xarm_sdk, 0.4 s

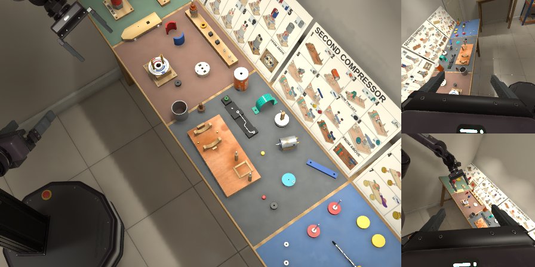R 324 37 564, 26 84 -48, 90 -3 43, 110. L 385 388 347, 64 -50 -58, -74 -60 -30, 110. Base. Camera 770 -411 1516, -6 39 -92, 100 -1 -7
right.set_servo_cartesian([323.9, 36.8, 564.0, 137.7, -49.9, 123.0])
right.set_gripper_position(850)
left.set_servo_cartesian([385.0, 387.9, 347.1, -153.0, -49.1, -72.1])
left.set_gripper_position(850)
base.move(0.0, 0.0, 0.0)

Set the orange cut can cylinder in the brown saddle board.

right.set_servo_cartesian([321.3, 37.2, 564.9, 137.6, -50.0, 123.1])
left.set_servo_cartesian([382.8, 388.1, 348.1, -152.8, -49.1, -72.2])
base.move(18.0, -6.3, 1.2)
